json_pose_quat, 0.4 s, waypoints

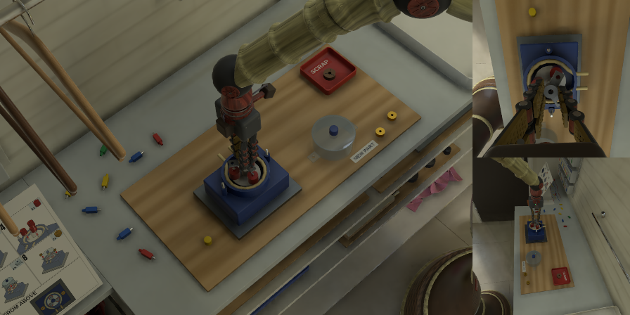R 616 361 174, -1 0 -100, 99 -16 0, 21. Camera -20 1000 1563, 39 -38 -84, -76 -64 -7
{"arm": {"position": [0.616, 0.361, 0.174], "rotation": [0.001, -0.762, -0.647, 0.003], "gripper": 0.021}}

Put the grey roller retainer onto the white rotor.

{"arm": {"position": [0.616, 0.361, 0.168], "rotation": [0.001, -0.765, -0.644, 0.004], "gripper": 0.011}}
